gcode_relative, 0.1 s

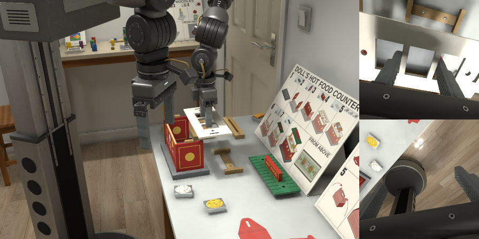R 475 -296 330, 0 0 -100, 0 -100 0, 110. L 435 133 157, 1 0 -100, 55 -83 0, 54. Base. Camera 806 -953 691, -36 83 -42, 93 37 -4

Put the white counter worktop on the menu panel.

T2 G91 G1 X-20.8 Y-4.6 Z-3.2 A-0.2 B0.0 C0.3 S44.2
